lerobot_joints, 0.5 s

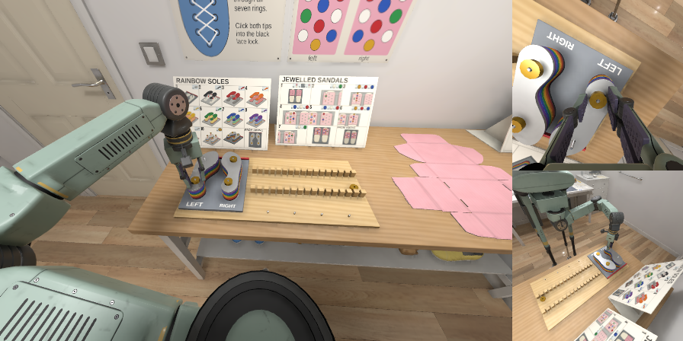R joints -89 104 75 112 72 98 127, 598 220 93, 0 0 -100, -45 89 0, 34. Torso joints 584. Base. Head 3 45. Camera 237 4 496, 71 4 -71, 5 -100 0
{"j1.pos": -89.0, "j2.pos": 103.6, "j3.pos": 75.0, "j4.pos": 112.4, "j5.pos": 71.7, "j6.pos": 98.4, "j7.pos": 126.9, "grip.pos": 28, "t1.pos": 584.4, "forward.pos": 0.0, "left.pos": 0.0, "turn_left.pos": 0.0, "pan.pos": 2.9, "tilt.pos": 45.0}

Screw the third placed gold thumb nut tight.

{"j1.pos": -90.9, "j2.pos": 110.1, "j3.pos": 79.1, "j4.pos": 112.4, "j5.pos": 67.2, "j6.pos": 91.8, "j7.pos": 64.9, "grip.pos": 28, "t1.pos": 584.1, "forward.pos": -0.1, "left.pos": -0.1, "turn_left.pos": 0.0, "pan.pos": 2.9, "tilt.pos": 45.0}
